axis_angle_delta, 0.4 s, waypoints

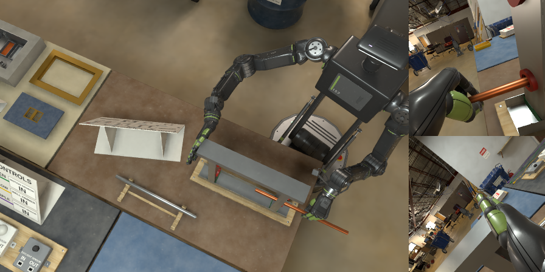R 687 -241 355, 35 94 0, 94 -35 0, 30, tips 56 104 74, 27 144 97, 4 154 102, -17 145 97, -39 121 88. L 575 175 104, 44 -19 -88, -86 -35 -36, 0, tips 15 -41 122, 17 -51 125, 6 -45 63, -10 -43 56, -22 -42 51. Base. Camera 1060 40 1710, -28 -25 -93, -66 75 0

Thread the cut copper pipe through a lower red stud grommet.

right position: 0.0 0.0 0.0; gripper: 3.0; thumb: 0.0 0.0 0.0; ring: 0.0 0.0 0.0; little: -0.1 0.2 -0.3
left position: 1.3 -5.0 0.0; rotation: -0.98 -0.12 -0.17 0.5; thumb: 0.5 -2.2 -1.0; index: 0.4 1.8 -0.8; middle: 0.0 0.1 0.1; ring: 0.0 0.0 0.0; little: 0.0 0.0 0.0
base: 0.0 0.0 0.0
